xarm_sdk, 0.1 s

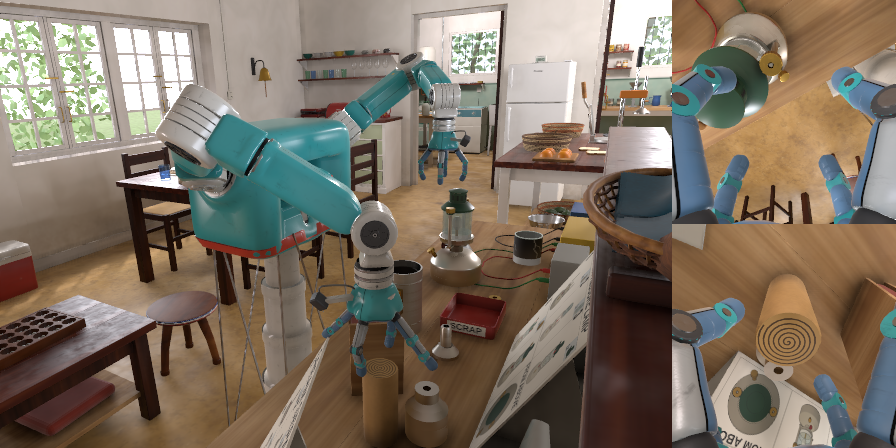R 494 -355 164, 1 0 -100, 0 100 0, 76, tips 0 -45 123, 95 0 110, 0 45 123, -95 0 110. L 355 291 321, 0 0 -100, 26 -97 0, 89, tips 0 51 123, 51 0 123, 0 -51 123, -51 0 123. Base. Camera 813 -929 587, -53 79 -29, 84 55 -4
right.set_servo_cartesian([494.2, -354.9, 164.2, -179.9, 0.4, 179.9])
right.set_gripper_position(513)
right.move_thumb(0.0, -44.8, 123.4)
right.move_index(95.2, 0.0, 109.5)
right.move_middle(0.0, 44.6, 123.2)
right.move_ring(-95.2, 0.0, 109.5)
left.set_servo_cartesian([355.1, 291.5, 321.1, 180.0, 0.1, 15.0])
left.set_gripper_position(603)
left.move_thumb(0.0, 51.3, 123.4)
left.move_index(51.2, 0.0, 123.1)
left.move_middle(0.0, -51.5, 123.1)
left.move_ring(-51.3, 0.0, 123.1)
base.move(0.0, 0.0, 0.0)

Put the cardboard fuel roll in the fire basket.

right.set_servo_cartesian([495.3, -352.1, 155.8, -179.9, 0.4, 179.9])
right.set_gripper_position(495)
right.move_thumb(0.0, -42.8, 123.4)
right.move_index(97.1, 0.0, 108.5)
right.move_middle(0.0, 42.6, 123.2)
right.move_ring(-97.1, 0.0, 108.5)
left.set_servo_cartesian([355.2, 290.9, 321.4, 180.1, 0.1, 15.0])
left.move_thumb(0.0, 51.5, 123.4)
left.move_index(51.4, 0.0, 123.0)
left.move_middle(0.0, -51.2, 123.0)
left.move_ring(-51.4, 0.0, 123.0)
